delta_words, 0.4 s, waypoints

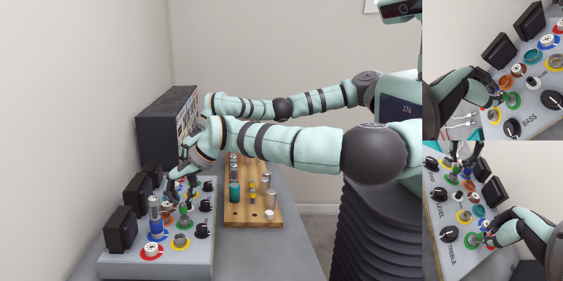R -69 362 777, 0 100 0, -89 0 -46, 16, tips 13 25 105, 18 54 106, 3 54 106. L -82 363 570, 0 100 0, 100 0 -5, 17, tips 13 -24 105, 18 -54 106, 4 -55 105. Base. Camera 494, -1 35 94, 100 3 0

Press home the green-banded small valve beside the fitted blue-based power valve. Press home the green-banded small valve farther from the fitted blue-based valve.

R right 0 close 16t501514497i500489498m500492499 L right 0 close 14t500492499i499508499m500505500 B500500500
